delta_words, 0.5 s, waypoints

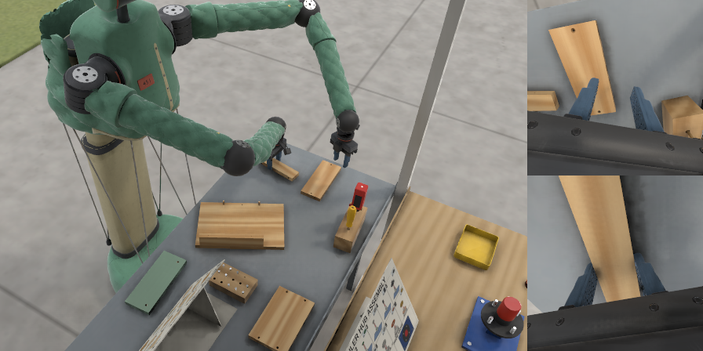R 74 1588 1656, 0 100 0, -63 0 -77, 50. L 346 1476 1559, 0 100 -2, 61 -1 -79, 45. Base. Camera 1612, 1 71 71, 100 -2 0

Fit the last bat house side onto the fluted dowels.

R left 21 up 64 near 67 tipaway 7 cw 2 tipright 7 close 10 L left 101 up 30 near 65 tipnear 17 cw 28 tipleft 1 B500500500
